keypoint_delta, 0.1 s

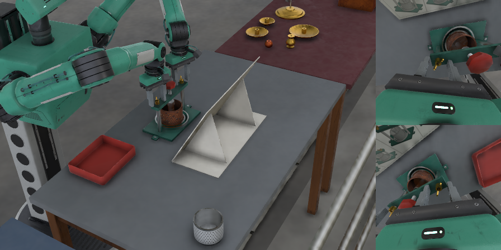R -162 1053 1599, 0 100 -1, -78 -1 -63, 46. L -75 1054 1743, 0 100 -1, -78 -1 -63, 46. Camera 1212, -3 59 81, 100 5 0

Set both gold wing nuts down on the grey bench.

R500500499468500476530501526 L501501500530499524468499474
